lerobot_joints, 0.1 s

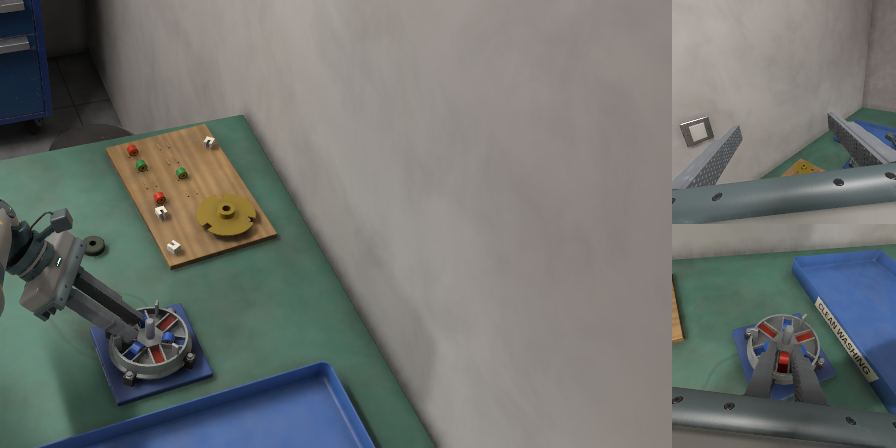R joints 37 77 -83 131 3 -86 -63, 450 -536 64, 53 -53 -66, -68 -73 3, 22. L joints 37 13 -17 138 -129 73 10, 559 -12 463, 55 -83 -7, -83 -55 6, 128. Torso joints 815. Camera 17 -1344 1222, 51 49 -71, 77 -63 12
{"right_j1.pos": 37.3, "right_j2.pos": 77.3, "right_j3.pos": -83.2, "right_j4.pos": 131.4, "right_j5.pos": 3.1, "right_j6.pos": -86.4, "right_j7.pos": -63.4, "right_grip.pos": 17, "left_j1.pos": 37.2, "left_j2.pos": 13.1, "left_j3.pos": -16.9, "left_j4.pos": 137.9, "left_j5.pos": -128.8, "left_j6.pos": 73.3, "left_j7.pos": 9.9, "left_grip.pos": 100, "t1.pos": 815.2}

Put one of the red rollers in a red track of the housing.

{"right_j1.pos": 37.3, "right_j2.pos": 77.4, "right_j3.pos": -83.2, "right_j4.pos": 131.6, "right_j5.pos": 3.2, "right_j6.pos": -86.6, "right_j7.pos": -63.4, "right_grip.pos": 22, "left_j1.pos": 37.2, "left_j2.pos": 13.1, "left_j3.pos": -16.9, "left_j4.pos": 138.0, "left_j5.pos": -128.8, "left_j6.pos": 73.3, "left_j7.pos": 9.9, "left_grip.pos": 100, "t1.pos": 815.2}
